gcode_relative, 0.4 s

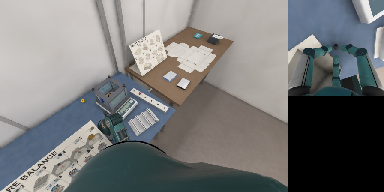R 390 107 44, 0 0 -100, -51 -86 0, 28, tips 0 -23 152, 19 11 152, -19 11 152. Base. Camera 99 -22 781, 56 -18 -81, -30 -95 0

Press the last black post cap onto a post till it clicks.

G91 G1 X-0.4 Y0.1 Z-1.4 A0.0 B0.0 C0.0 S28.6
